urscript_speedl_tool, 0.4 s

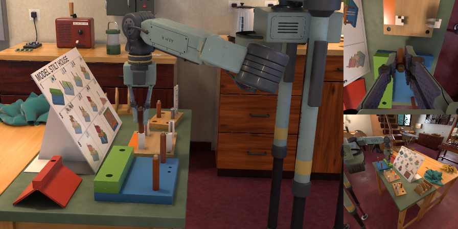R -81 381 1193, 0 100 1, 100 0 0, 13. Base. Camera 510, 0 30 95, 100 -1 0

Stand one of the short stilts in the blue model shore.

speedl(in_tool([-0.223, -0.060, -0.003, 0.00, 0.00, 0.00]), a=5)
rq_move(241)
set_base([0.000, 0.000, 0.000])
